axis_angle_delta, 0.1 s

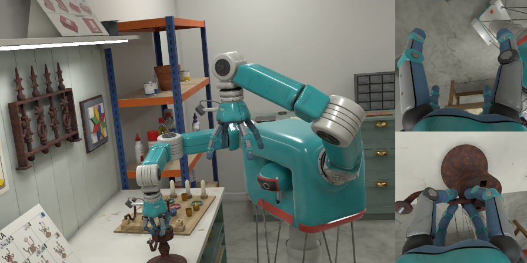R 499 -121 149, -9 -13 -99, -98 -16 11, 19, tips 0 -16 121, 16 0 121, 0 16 121, -17 0 121. L 384 274 490, 0 0 -100, 0 -100 0, 126, tips 0 73 123, 73 0 123, 0 -73 123, -73 0 123. Base. Camera 892 1271 774, -37 -91 -20, -91 39 -9

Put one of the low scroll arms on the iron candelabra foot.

right position: 0.0 0.0 2.0; gripper: 3.6; thumb: 0.0 -0.7 0.1; index: 1.0 0.0 0.2; middle: 0.0 1.1 0.2; ring: -0.7 0.0 0.1
left position: 0.0 0.0 0.0
base: 0.0 0.0 0.0
